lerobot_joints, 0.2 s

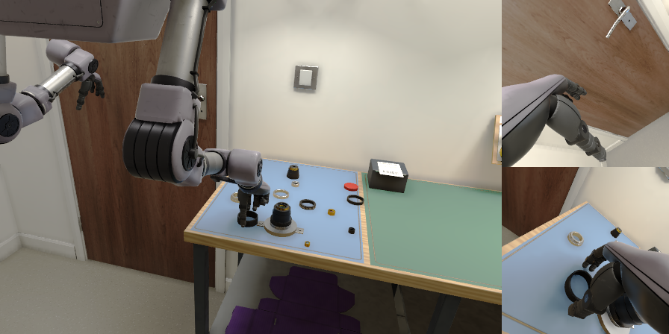R joints -38 1 109 1 -34 0, 235 -274 26, 0 0 -100, 100 0 0, 74, tips 15 1 125, 24 89 125, 5 92 126, -11 40 66, -27 38 59. L joints -13 8 128 -11 -68 2, 419 353 252, 17 30 -94, -98 -2 -18, 96, tips 15 12 123, 26 -105 124, 5 -106 125, -16 -106 122, -40 -102 103. Torso joints 699. Base. Camera -592 -474 544, 89 21 -40, 25 -97 5
{"right_j1.pos": -38.4, "right_j2.pos": 0.8, "right_j3.pos": 108.8, "right_j4.pos": 0.5, "right_j5.pos": -33.7, "right_j6.pos": 0.2, "right_grip.pos": 77, "right_thumb_x.pos": 15.3, "right_thumb_y.pos": 1.4, "right_thumb_z.pos": 124.7, "right_index_x.pos": 24.4, "right_index_y.pos": 89.3, "right_index_z.pos": 125.5, "right_middle_x.pos": 5.0, "right_middle_y.pos": 91.9, "right_middle_z.pos": 125.8, "right_ring_x.pos": -11.3, "right_ring_y.pos": 40.3, "right_ring_z.pos": 66.1, "right_little_x.pos": -27.1, "right_little_y.pos": 37.7, "right_little_z.pos": 59.3, "left_j1.pos": -13.1, "left_j2.pos": 8.1, "left_j3.pos": 127.5, "left_j4.pos": -11.3, "left_j5.pos": -67.9, "left_j6.pos": 1.7, "left_grip.pos": 100, "left_thumb_x.pos": 15.0, "left_thumb_y.pos": 12.0, "left_thumb_z.pos": 123.1, "left_index_x.pos": 25.9, "left_index_y.pos": -105.4, "left_index_z.pos": 124.4, "left_middle_x.pos": 5.0, "left_middle_y.pos": -106.2, "left_middle_z.pos": 125.3, "left_ring_x.pos": -16.1, "left_ring_y.pos": -106.3, "left_ring_z.pos": 121.7, "left_little_x.pos": -39.7, "left_little_y.pos": -102.0, "left_little_z.pos": 103.2, "t1.pos": 698.9, "forward.pos": 0.0, "left.pos": 0.0, "turn_left.pos": 0.0}

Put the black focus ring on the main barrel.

{"right_j1.pos": -38.0, "right_j2.pos": 0.7, "right_j3.pos": 107.7, "right_j4.pos": 0.5, "right_j5.pos": -32.9, "right_j6.pos": 0.2, "right_grip.pos": 70, "right_thumb_x.pos": 15.2, "right_thumb_y.pos": 3.5, "right_thumb_z.pos": 124.7, "right_index_x.pos": 24.4, "right_index_y.pos": 84.3, "right_index_z.pos": 125.5, "right_middle_x.pos": 5.0, "right_middle_y.pos": 86.9, "right_middle_z.pos": 125.8, "right_ring_x.pos": -11.5, "right_ring_y.pos": 40.2, "right_ring_z.pos": 66.2, "right_little_x.pos": -27.1, "right_little_y.pos": 37.7, "right_little_z.pos": 59.3, "left_j1.pos": -13.0, "left_j2.pos": 8.1, "left_j3.pos": 127.5, "left_j4.pos": -11.3, "left_j5.pos": -68.0, "left_j6.pos": 1.7, "left_grip.pos": 100, "left_thumb_x.pos": 15.0, "left_thumb_y.pos": 12.0, "left_thumb_z.pos": 123.1, "left_index_x.pos": 25.9, "left_index_y.pos": -105.4, "left_index_z.pos": 124.4, "left_middle_x.pos": 5.0, "left_middle_y.pos": -106.2, "left_middle_z.pos": 125.3, "left_ring_x.pos": -16.1, "left_ring_y.pos": -106.3, "left_ring_z.pos": 121.7, "left_little_x.pos": -39.7, "left_little_y.pos": -102.0, "left_little_z.pos": 103.2, "t1.pos": 698.9, "forward.pos": 0.0, "left.pos": 0.1, "turn_left.pos": 0.0}
